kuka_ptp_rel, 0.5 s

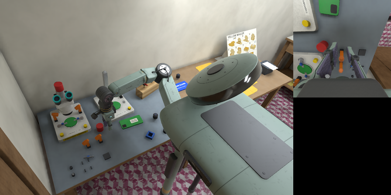R joints 19 109 -80 118 -68 90 8, 527 279 124, 0 -1 -100, -100 -4 0, 26. Torso joints 619. Base. Camera -162 492 1036, 60 -40 -69, -50 -86 6

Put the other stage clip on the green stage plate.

PTP_REL {A1 -19.28, A2 -0.92, A3 -4.47, A4 -8.05, A5 -2.39, A6 -0.84, A7 24.28}
SET_torso({t1 1.4})
